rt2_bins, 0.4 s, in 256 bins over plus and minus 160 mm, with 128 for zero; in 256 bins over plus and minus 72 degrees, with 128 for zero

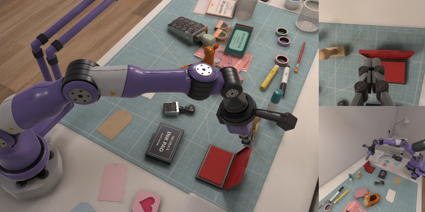R 445 272 144, 31 22 -92, 13 -97 -19, 0. Camera 460 -148 715, -32 55 -77, 86 51 0

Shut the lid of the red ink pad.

0 146 120 109 127 125 130 254
